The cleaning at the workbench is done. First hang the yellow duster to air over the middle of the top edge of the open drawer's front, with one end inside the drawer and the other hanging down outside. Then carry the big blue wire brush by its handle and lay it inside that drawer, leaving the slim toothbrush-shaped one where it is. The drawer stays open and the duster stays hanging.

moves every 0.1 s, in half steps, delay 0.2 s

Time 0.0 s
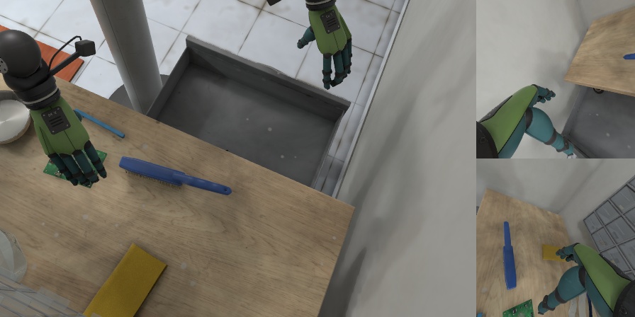C569 R436688322499600500549501413096t515488623i521606624m504606625r487607622l472604602e348671366 L554691378499600500450500587096t515512623i521394624m504394625r487393622l472396602e563682473

hold
Le499508496
Le495524487
Le492534480
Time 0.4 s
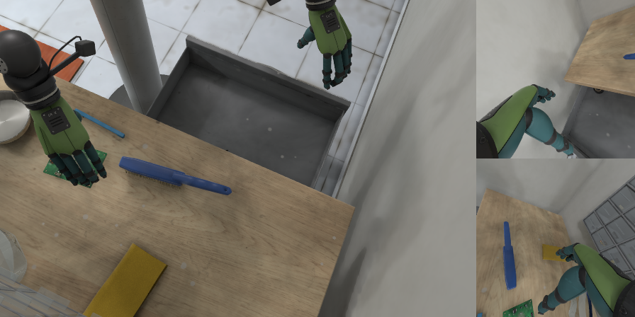C569 R436688322499600500549501413096t515488623i521606624m504606625r487607622l472604602e348671366 L554691378499600500450500587096t515512623i521394624m504394625r487393622l472396602e563682473

Le489538478
Le488538475
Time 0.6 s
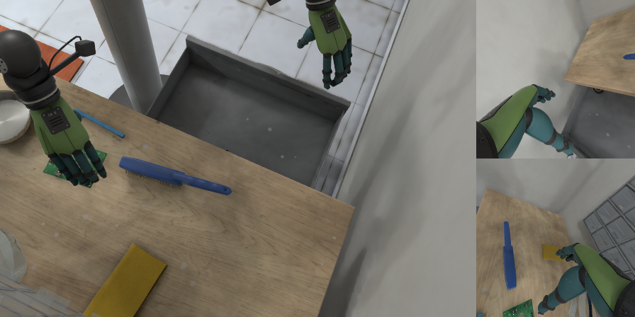C569 R436688322499600500549501413096t515488623i521606624m504606625r487607622l472604602e348671366 L555691378499600500450500587096t515512623i521394624m504394625r487393622l472396602e563685471

L499500498e486540471
Le483542468
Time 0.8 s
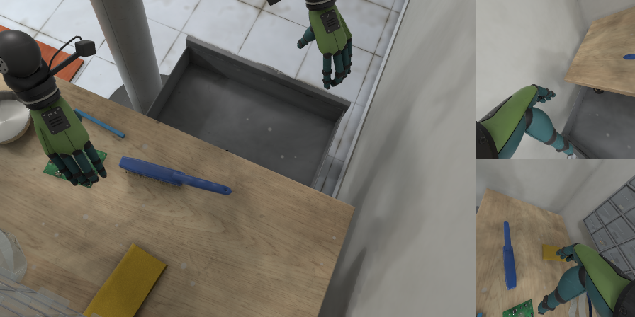C569 R436688322499600500549501413096t515488623i521606624m504606625r487607622l472604602e348671366 L555691378499600500450500587096t515512623i521394624m504394625r487393622l472396602e562689469

R496500500 L497500497t500497501i500503501m500503500r500503500l500502501e486534471
R482500499 L486502486499504498500t500492501i500508501m500509500r500509500l500506503e500500489
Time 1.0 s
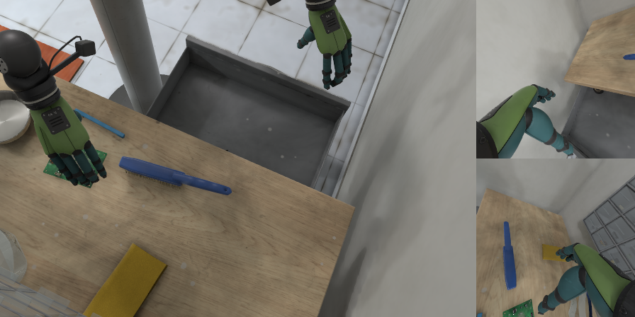C569 R436688322499600500549501413096t515488623i521606624m504606625r487607622l472604602e348671366 L555690378499600500450500587096t515512623i521394624m504394625r487393622l472396602e560693466

R466500496 L474506472499510496500t500488501i500511501m500512500r500512500l500508504e515466500
R450500494 L459510456500514494500t500488500i500512500m500512500r500512500e521452494
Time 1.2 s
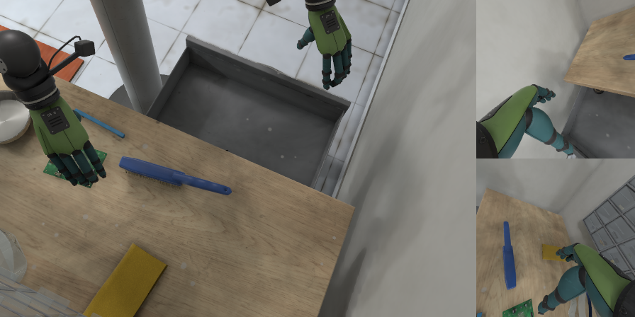C569 R435688322499600500549501413096t515488623i521606624m504606625r487607622l472604602e347671366 L554691377499600500450500587096t515511624i521396625m504396625r487395622l472397603e559697463

R444500495 L447514444499518492500t500489500i500511500m500512500r500512500l501505502e519450477
R441500493 L436514433496522491500t500489500i500511500m500512500r500512500l501507503e514456460
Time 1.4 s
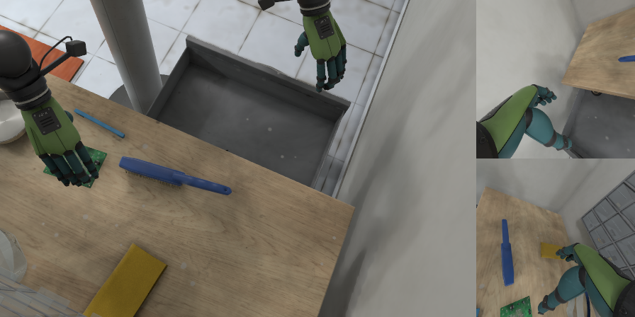C569 R431688322499600500549500413096t515488623i521606624m504606625r487607622l472604602e345671367 L551692374501600500454501589082t515502625i521405626m504404625r487404622l472402606e560694463

R446500494 L430516429496524491500i500503500m500502500r500506500l500509503e501486437
R457502496 L429518425496526491500t501480499i500509500m500505500r500504500l500509502
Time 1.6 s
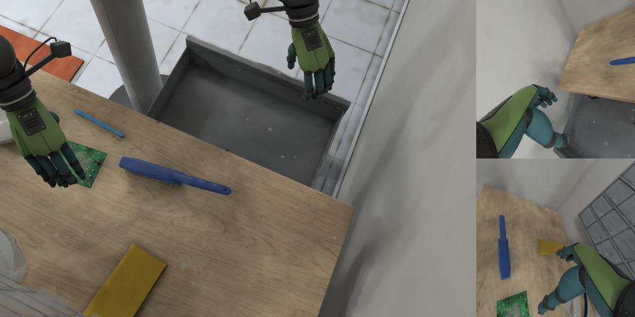C569 R424688321499600500549500413096t515488623i521606624m504606625r487607622l472604602e339672369 L545693367505600499461502592069t515495624i521412626m504411625r488411622l472405607e562688460

R471502497 L426516422496526491500t500499500i500501500m500501500
R484500498 L426516422496526491500t500488498i500508499m500507499
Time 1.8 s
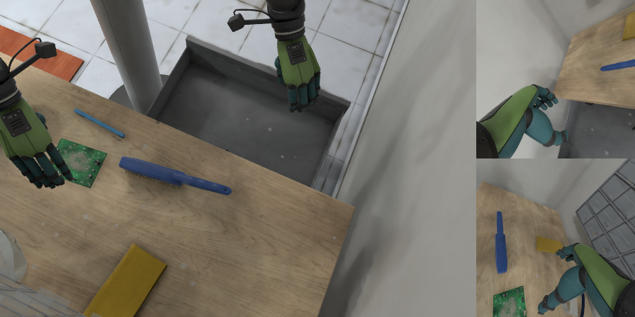C569 R419688320499600500549501413096t515488623i521606624m504606625r487607622l472604602e335672370 L538695359508600498469505595060t515490624i521415626m504414625r488416622l472412609e563686454

L426516422496526491500t499507500i500499500m500501500
L429518425496524491500
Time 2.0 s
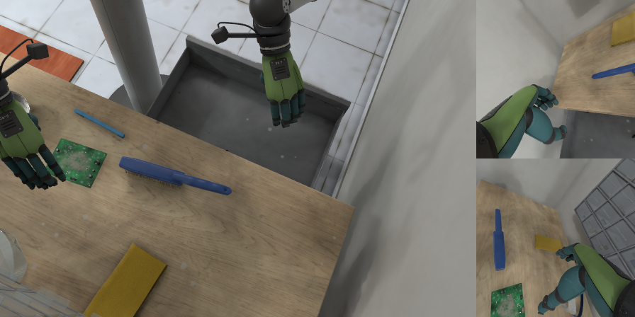C569 R416688320499600500549501413096t515488623i521606624m504606625r487607622l472604602e332672372 L530697351512599496479506597051t515483624i521419626m504417625r488417622l473415609e560690443

L430516427496524491500
L428516428496524489500
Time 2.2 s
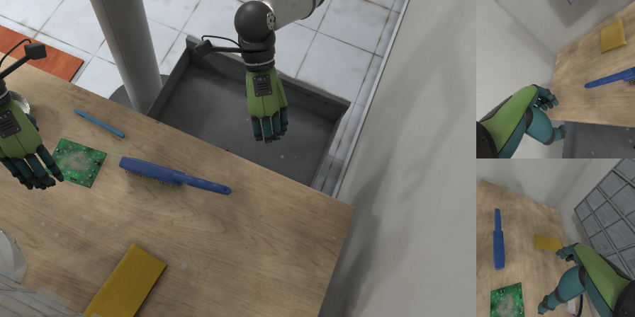C569 R416688320499600500549501413096t515488623i521606624m504606625r487607622l472604602e331672372 L522699342515599494488508599048t515483624i521420625m504419625r488417622l473415609e555694433

L429518425496524489500
L429518425496524491500
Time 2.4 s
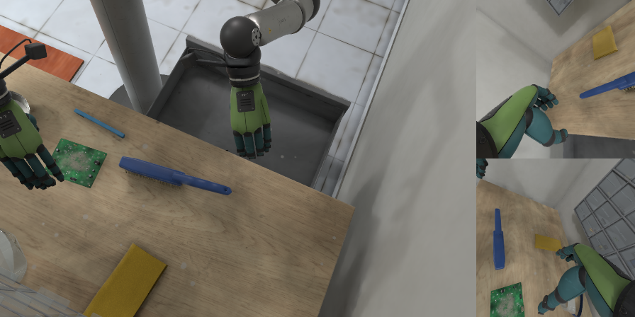C569 R416688320499600500549501413096t515488623i521606624m504606625r487607622l472604602e332672372 L515701334518598492498509600055t515488624i521418626m504418625r488417622l472415609e550697425

L430518427496524491500
L430518427496526491500
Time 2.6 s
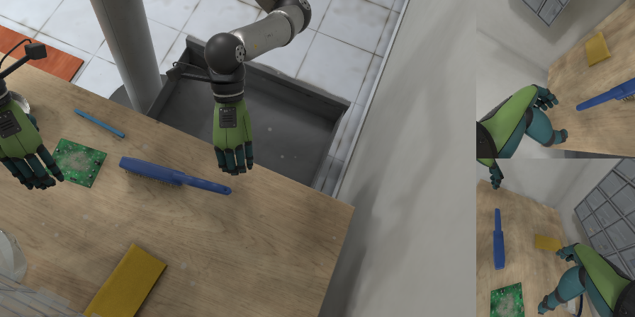C569 R416688320499600500549501413096t515488623i521606624m504606625r487607622l472604602e332672372 L507703325521597489507510599055t515488624i521418626m504418625r488417622l472415609e544698417

L430518427496526491500
L429518425496524491500
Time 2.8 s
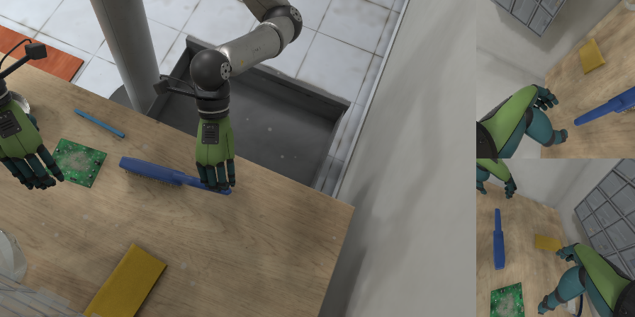C569 R416688320499600500549501413096t515488623i521606624m504606625r487607622l472604602e332672372 L500705317523596486517510598055t515488624i521418626m504418625r488417622l472415609e538699410

L429518425496524491500
L432518426496524489500
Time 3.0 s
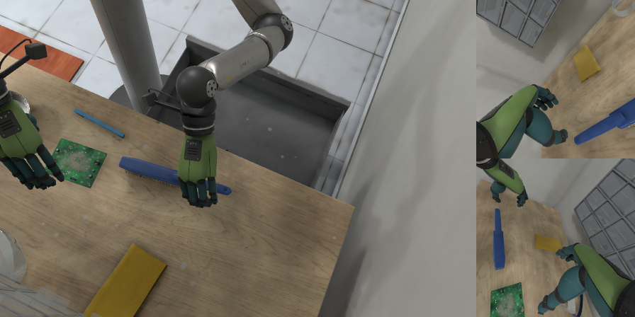C569 R416688320499600500549501413096t515488623i521606624m504606625r487607622l472604602e332672372 L492707309525595483526510596055t515488624i521418626m504418625r488417622l472415609e533699404

L432518426496524489500
L430520427496526491500
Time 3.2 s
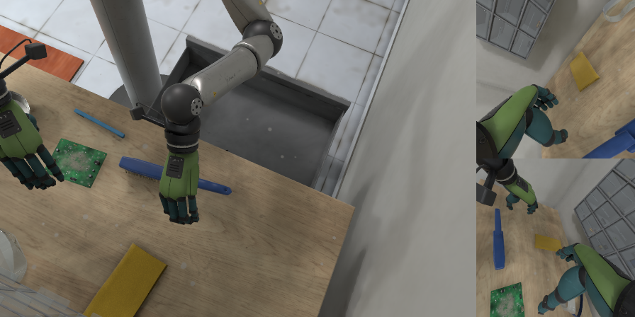C569 R416688320499600500549501413096t515488623i521606624m504606625r487607622l472604602e332672372 L484709301527594480535510593055t515488624i521418626m504418625r488417622l472415609e526698398

L430522427496526491500
L432528426496526491500
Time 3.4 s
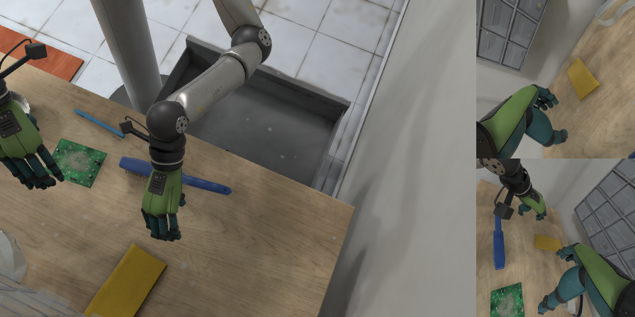C569 R416688320499600500549501413096t515488623i521606624m504606625r487607622l472604602e332672372 L477710292529593476544509589055t515488624i521418626m504418625r488417622l472415609e519697393

L435536429496526491500
L440552438497522493500
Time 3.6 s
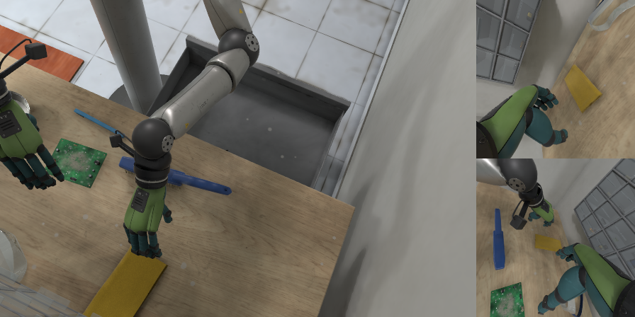C569 R416688320499600500549501413096t515488623i521606624m504606625r487607622l472604602e332672372 L469713284530591472553508584055t515488624i521418626m504418625r488417622l472415609e511695388

L447562444496516495500
L458564454497512497500
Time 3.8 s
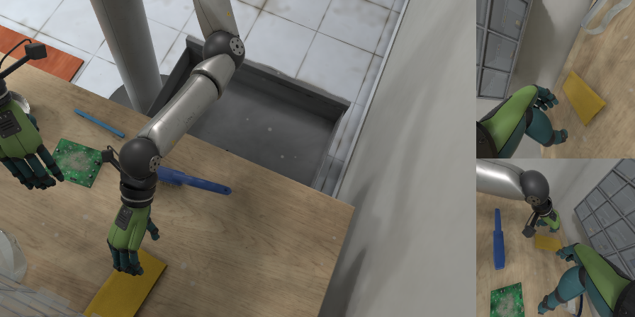C569 R416688320499600500549501413096t515488623i521606624m504606625r487607622l472604602e332672372 L462717276531590469561506579055t515488624i521418626m504418625r488417622l472415609e503692384

L469560465499508496500
L479552474499506498500
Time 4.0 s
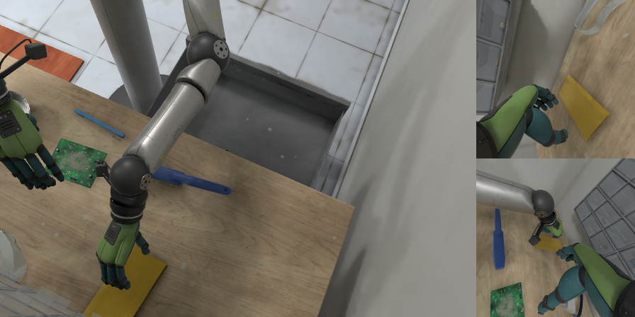C569 R416688320499600500549501413096t515488623i521606624m504606625r487607622l472604602e332672372 L457724271531589466565506575055t515488624i521418626m504418625r488417622l472415609e494690381

L486536482497506499500
L494520491
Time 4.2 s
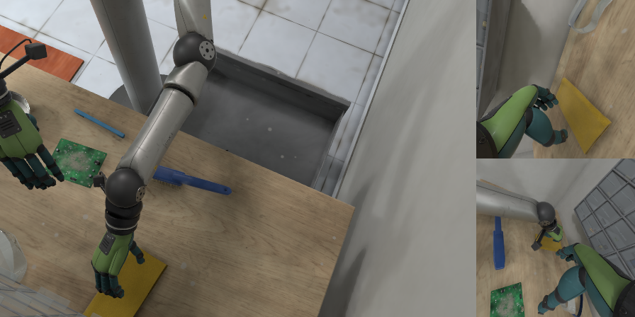C569 R416688320499600500549501413096t515488623i521606624m504606625r487607622l472604602e332672372 L454730267531588465568505574055t515488624i521418626m504418625r488417622l472415609e487689379

hold
hold
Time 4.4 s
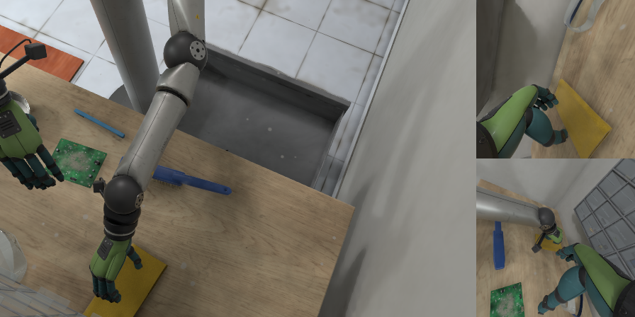C569 R416688320499600500549501413096t515488623i521606624m504606625r487607622l472604602e332672372 L453733265531588464569505572055t515488624i521418626m504418625r488417622l472415609e482688379

hold
L503516501
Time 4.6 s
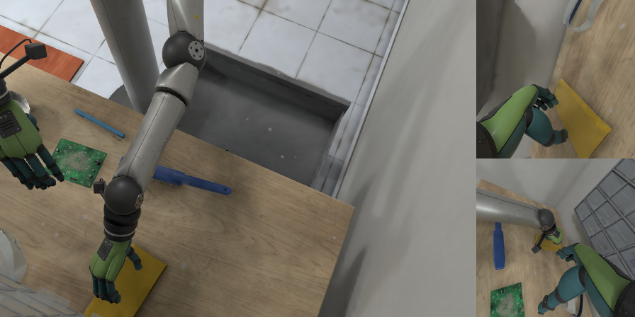C569 R416688320499600500549501413096t515488623i521606624m504606625r487607622l472604602e332672372 L452734265531588464569506572055t515488624i521418626m504418625r488417622l472415609e481688379

L504530500
L507540501e497500499
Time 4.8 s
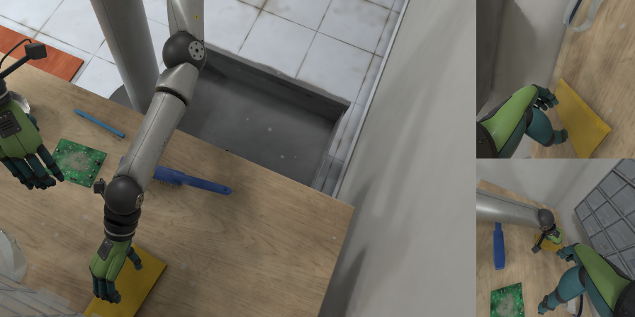C569 R416688320499600500549501413096t515488623i521606624m504606625r487607622l472604602e332672372 L453734265531588464569506572055t515488624i521418626m504418625r488417622l472415609e482688379

L507542501e497496499
L507536501500498500500e494498500
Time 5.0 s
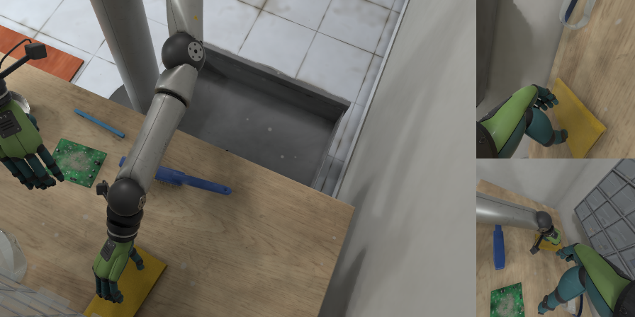C569 R416688320499600500549501413096t515488623i521606624m504606625r487607622l472604602e332672372 L453738265531588464569506572055t515488624i521418626m504418625r488417622l472415609e481689379

L503530501
L503516501
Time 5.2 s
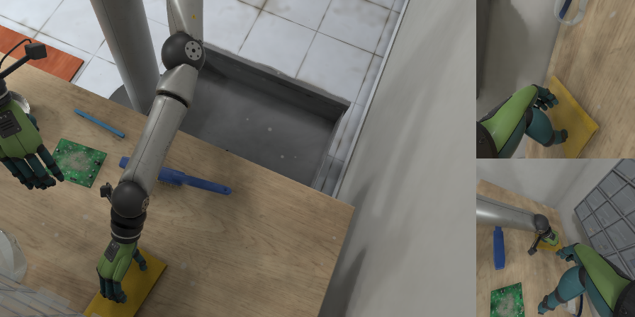C569 R416688320499600500549501413096t515488623i521606624m504606625r487607622l472604602e332672372 L454742266531588464569505573055t515488624i521418626m504418625r488417622l472415609e481688379

hold
Lt502500500i501499500
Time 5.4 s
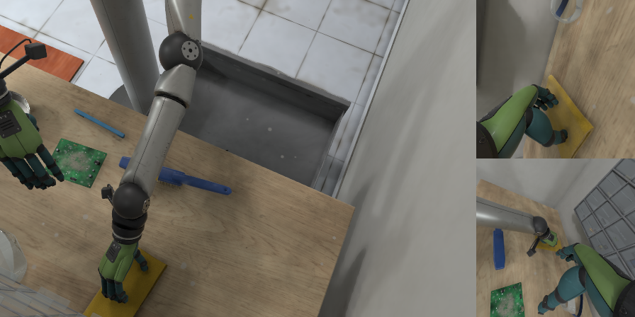C569 R416688320499600500549501413096t515488623i521606624m504606625r487607622l472604602e332672372 L454744265531588464568506573055t514489624i521419626m504418625r488417622l472415609e480688379

hold
Lt503492500i501507500m500507500r500507500l499505500
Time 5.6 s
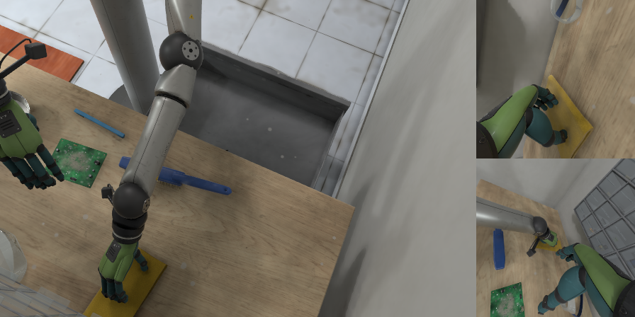C569 R416688320499600500549501413096t515488623i521606624m504606625r487607622l472604602e332672372 L454744266531588464568506573055t514488624i521418625m504418625r488417622l472415609e480688379

Lt504480501i501508502m499508502r498510501l498515501
Lt504478501i502512500m499512499r497508502l499515501
Lt504478499i501514499m500513498r498508502l499514500
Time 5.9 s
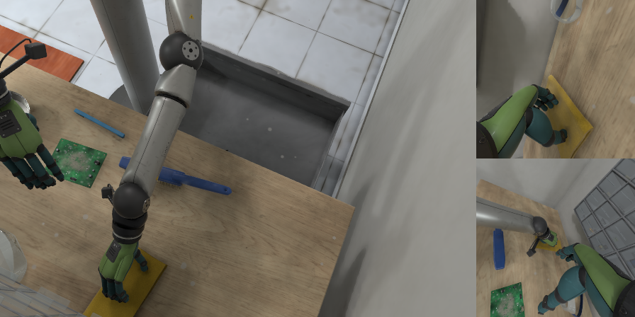C569 R416688320499600500549501413096t515488623i521606624m504606625r487607622l472604602e332672372 L454744266531588464568506573050t514486624i521420626m504421625r487421622l472419610e480688379

Lt505479496i501516497m501514496r500509501l501512499
Lt504485497i500513498m501512497r502510500l502511499
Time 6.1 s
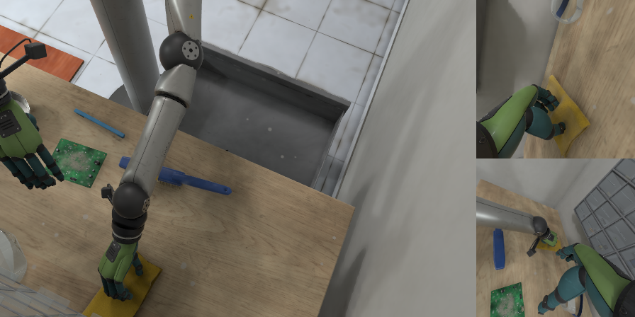C569 R416688320499600500549501413096t515488623i521606624m504606625r487607622l472604602e332672372 L454744265531588463568506573029t515471625i522425627m503428626r485426623l471430610e480688379

Li500512498m501512497r502511499
Li499512498m500511497r502511498
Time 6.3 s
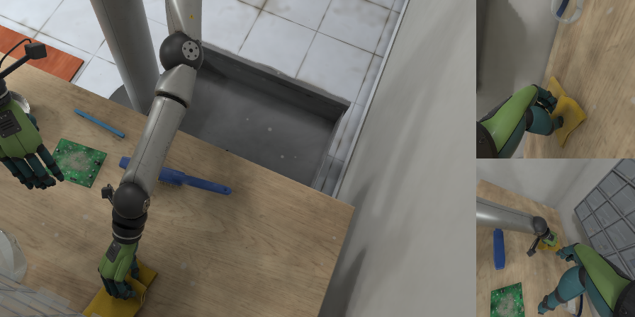C569 R416688320499600500549501413096t515488623i521606624m504606625r487607622l472604602e332672372 L454744265531588463568506573010t517460623i522434625m504437623r485432624l471437610e480688379

Li499513497m500512496
Li499513496m500512495l500501500
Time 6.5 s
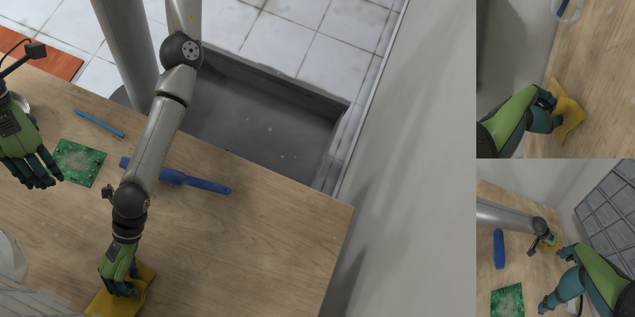C569 R416688320499600500549501413096t515488623i521606624m504606625r487607622l472604602e332672372 L454744265531588463568506573006t518460624i522436625m504441623r487439623l472442609e480688379

R500500500 Li499514495m501511495
Li499514495
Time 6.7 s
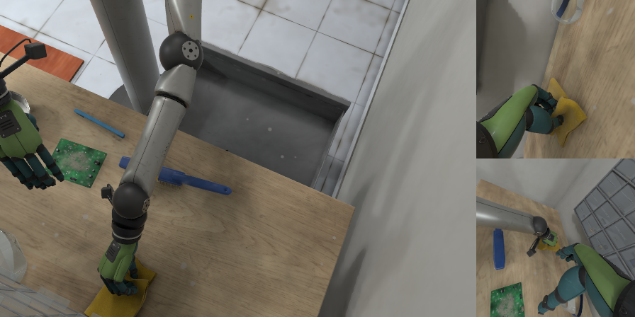C569 R416688320499600500549501413096t515488623i521606624m504606625r487607622l472604602e332672372 L454744265531588463568506573005t518461624i521438625m504444623r488444622l473443609e480688379

hold
Li499514495
L505506502
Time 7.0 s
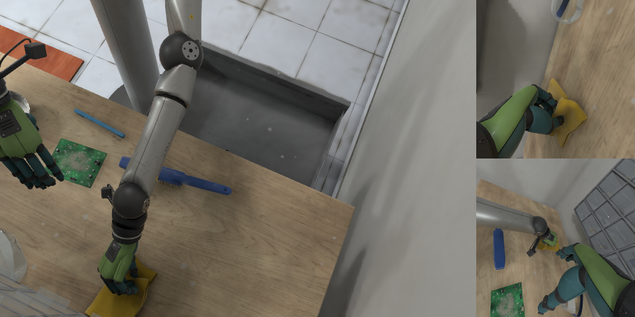C569 R416688320499600500549501413096t515488623i521606624m504606625r487607622l472604602e331672372 L454744265531588463568506573004t518462625i521440625m504446623r488445622l472443609e480688379

L505490502503498501500
L504468505i500514495
L502442506503500501500
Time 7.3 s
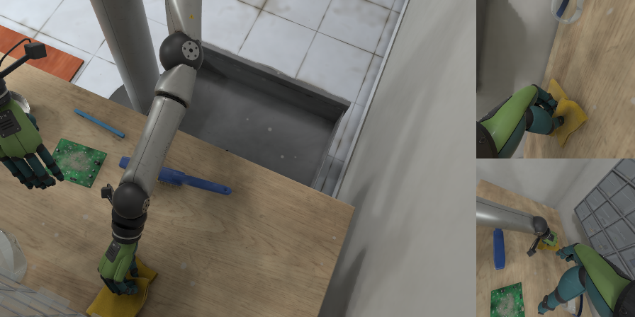C569 R416688320499600500549501413096t515488623i521606624m504606625r487607622l472604602e331672372 L454744266531588464568506573004t518463625i521441625m504446622r488445622l472443609e480688379

L502426506503500503500
L503412507504498505500
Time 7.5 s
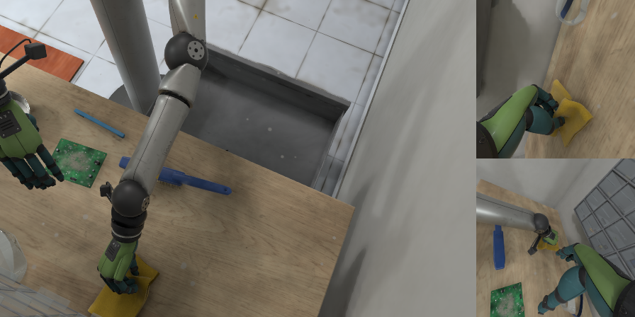C569 R416688320499600500549501413096t515488623i521606624m504606625r487607622l472604602e331672372 L455739266531588465568505573004t519464625i522443625m504448621r488445622l472443609e482688379

L508406514504498505500
L513406521504498505500e546468497
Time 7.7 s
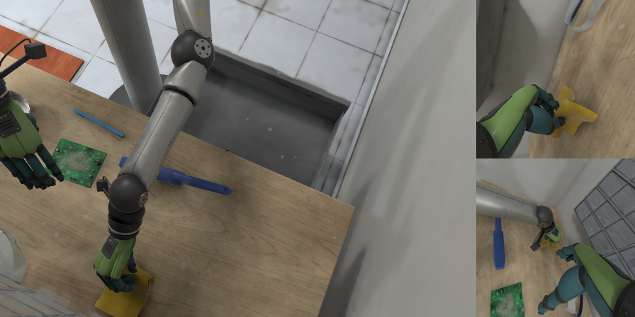C569 R416688320499600500549501413096t515488623i521606624m504606625r487607622l472604602e331672372 L455731267530589466568505573003t519465625i522443625m504449621r488445622l472443609e486686378

L517408526507496506500
L522414534509496507500
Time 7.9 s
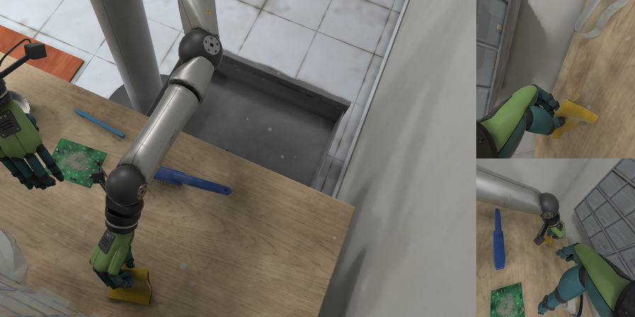C569 R416688320499600500549501413096t515488623i521606624m504606625r487607622l472604602e331672372 L455720269528590468567506574003t519465625i522443625m504449621r488445622l472443609e490684378

L523420536510496509500
L524430533507498508500
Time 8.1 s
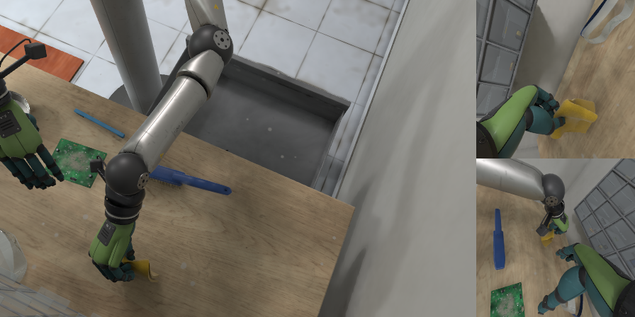C569 R416688320499600500549501413096t515488623i521606624m504606625r487607622l472604602e331672372 L457710272527592470566505575003t519465625i522444625m504449621r488445622l472443609e496680378

L518442529507498506500
L515458522506498504500
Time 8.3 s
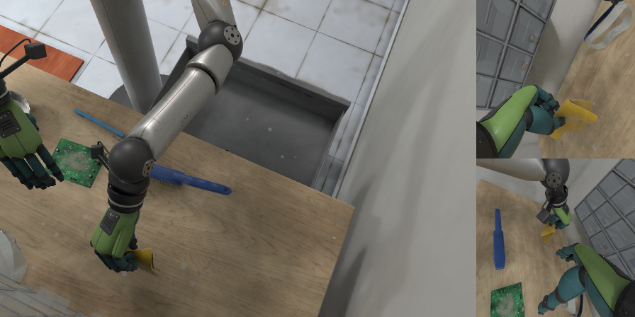C569 R416688320499600500549501413096t515488623i521606624m504606625r487607622l472604602e331672372 L460702276524593473565505576003t519465625i522444625m504449621r488445622l472443609e501678379

L510470515503498503500
hold
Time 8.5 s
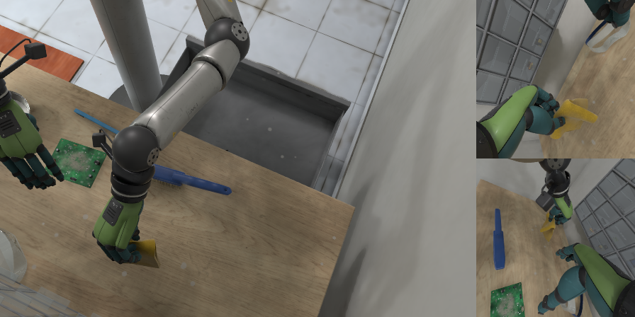C569 R416688320499600500549501413096t515488623i521606624m504606625r487607622l472604602e331672372 L461696279522594475564505576003t519465625i522444625m504449621r488445622l472443609e504676379

L501496502501500502500
hold
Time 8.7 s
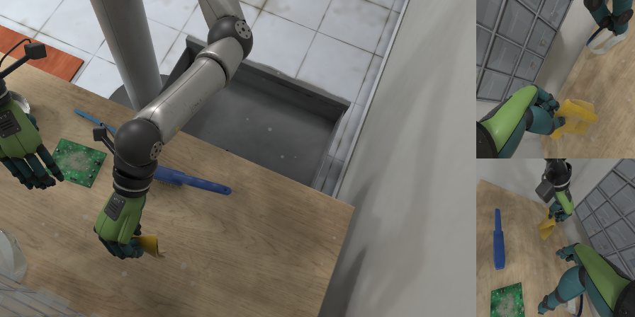C569 R416688320499600500549501413096t515488623i521606624m504606625r487607622l472604602e331672372 L462694281522595476564505577003t519465625i522444625m504449621r488445622l472443609e506675379

hold
hold
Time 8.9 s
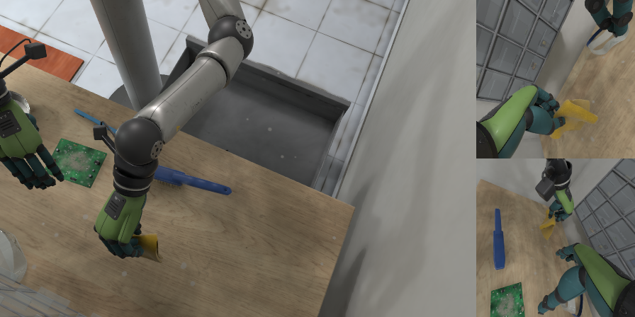C569 R416688320499600500549501413096t515488623i521606624m504606625r487607622l472604602e331672372 L462694281521595477564505577003t519465625i522444625m504449621r488445622l472443609e506675379

hold
hold
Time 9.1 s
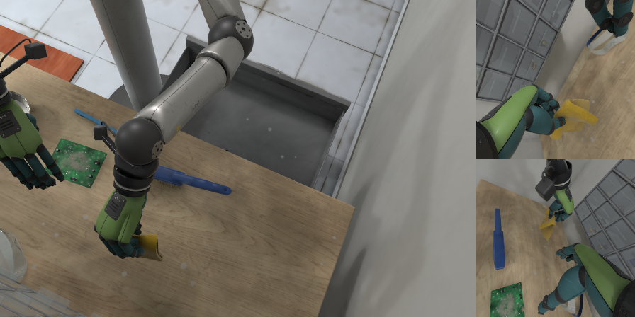C569 R416688320499600500549501413096t515488623i521606624m504606625r487607622l472604602e331672372 L462694281521595477564505577003t519465625i522444625m504449621r488445622l472443609e506675379

hold
hold
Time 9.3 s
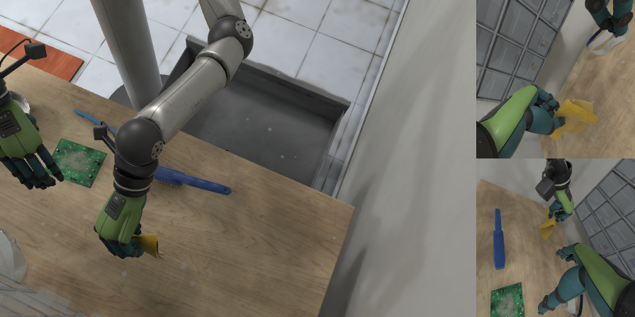C569 R416688320499600500549501413096t515488623i521606624m504606625r487607622l472604602e331672372 L462694281521595477564505577003t519465625i522444624m504449621r488445622l472443609e506675379

hold
hold
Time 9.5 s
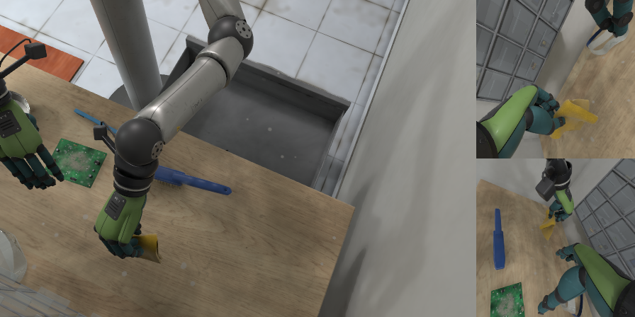C569 R416688320499600500549501413096t515488623i521606624m504606625r487607622l472604602e331672372 L462694281521595477564505577003t519465625i522444624m504449621r488445622l472443609e506675379

hold
hold
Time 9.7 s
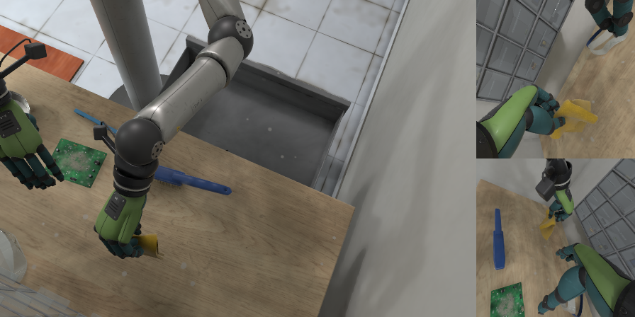C569 R416688320499600500549501413096t515488623i521606624m504606625r487607622l472604602e331672372 L462694281521595477564505577003t519465625i522444624m504449621r488445622l472443609e506675379

hold
hold
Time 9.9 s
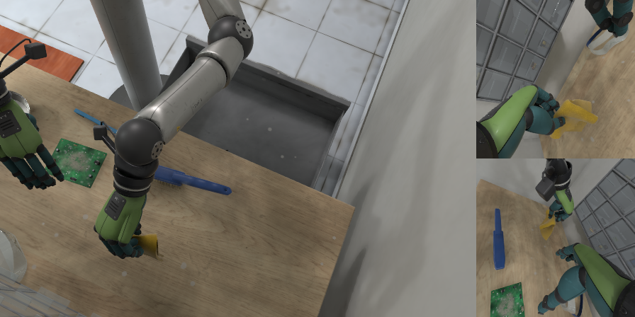C569 R416688320499600500549501413096t515488623i521606624m504606625r487607622l472604602e331672372 L462694281521595477564505577003t519465625i522444624m504449621r488445622l472443609e506675379

hold
hold
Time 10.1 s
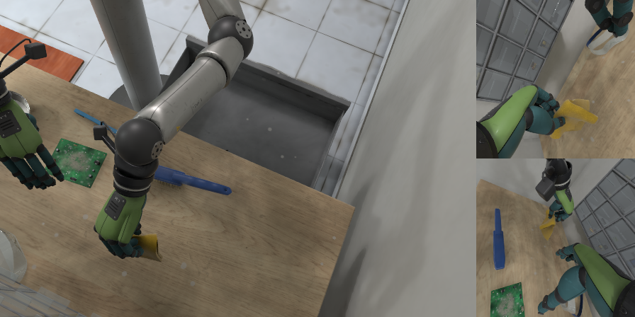C569 R416688320499600500549501413096t515488623i521606624m504606625r487607622l472604602e331672372 L462694281521595477564505577003t519465625i522444624m504449621r488445622l472443609e506675379

hold
hold
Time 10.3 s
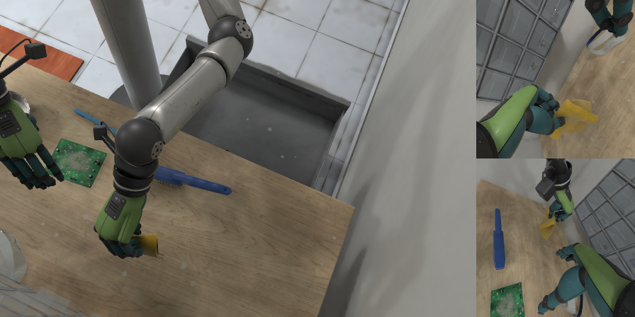C569 R416688320499600500549501413096t515488623i521606624m504606625r487607622l472604602e331672372 L462694281521595477564505577003t519465625i522444624m504449621r488445622l472443609e506675379

hold
hold
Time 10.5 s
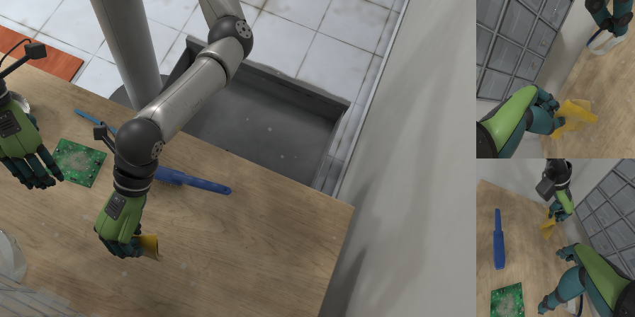C569 R416688320499600500549501413096t515488623i521606624m504606625r487607622l472604602e331672372 L462694281521595477564505577003t519465625i522444624m504449621r488445622l472443609e506675379

hold
hold
